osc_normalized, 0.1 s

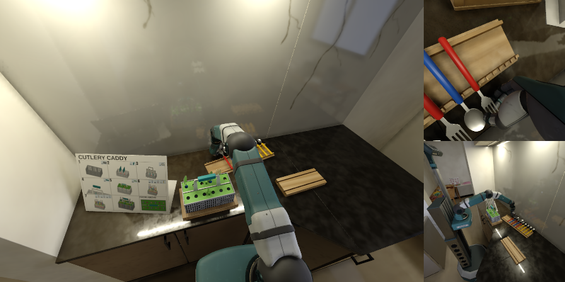R 753 39 26, 49 -50 -71, -23 71 -66, 17, tips 15 31 124, 24 64 125, 6 62 125. Base. Camera 22 165 820, 72 -7 -69, -10 -100 0

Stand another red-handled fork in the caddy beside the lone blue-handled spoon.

[0.000, 0.000, 0.000, 0.000, 0.000, 0.000, 0.72, 0.000, 0.000, 0.000, 0.000, 0.000, 0.000, 0.000, 0.000, 0.000, 0.000, 0.000, 0.000]
